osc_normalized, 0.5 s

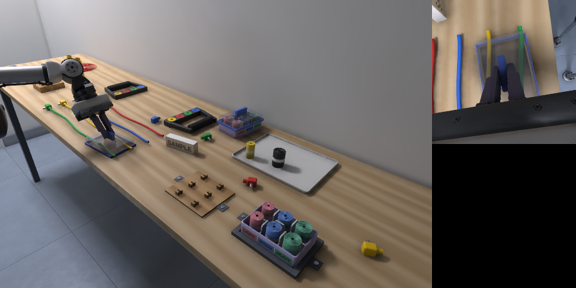R 596 87 45, -6 -61 -79, -100 10 0, 11. Base. Camera 67 -637 499, 74 44 -51, 52 -85 1

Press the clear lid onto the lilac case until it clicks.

[-0.028, -0.216, 0.404, 0.001, 0.000, -0.012, 0.99, 0.000, 0.000, 0.000]
